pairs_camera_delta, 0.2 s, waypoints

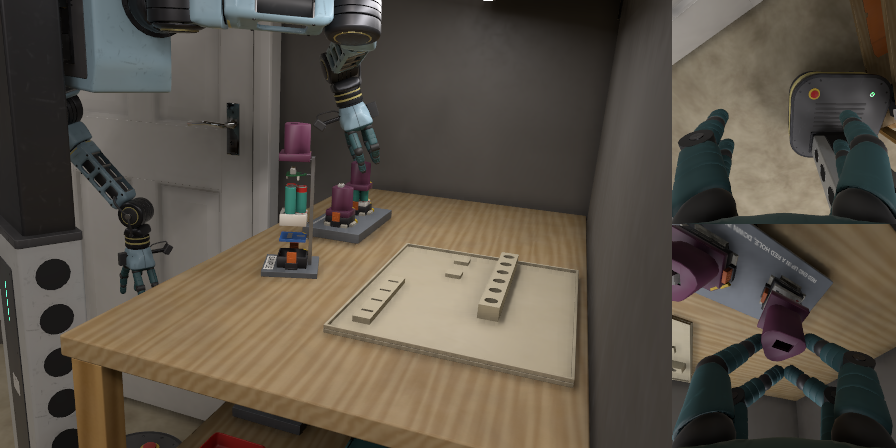R 71 -139 1341, 30 90 31, -13 -28 95, 36, tips 19 -26 131, 19 27 131, -19 7 126, -19 -7 126. L -503 184 1536, -5 96 27, 64 23 -73, 112, tips 19 66 131, 19 -66 131, -19 -66 131, -19 66 131. Base. Camera 1224, 5 -96 -27

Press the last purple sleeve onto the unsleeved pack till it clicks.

R: position x=+0 y=+6 z=+2 grip=-15 thumb thumb_x=+0 thumb_y=+15 thumb_z=-4 index index_x=+0 index_y=-24 index_z=-8 middle middle_x=+0 middle_y=-2 middle_z=+0 ring ring_x=+0 ring_y=+1 ring_z=-1 | L: rotation rx=+0.1 ry=+0.0 rz=+0.0 ring ring_x=+0 ring_y=+0 ring_z=+0 | base forward=+0 left=+0 turn_left=+0.0
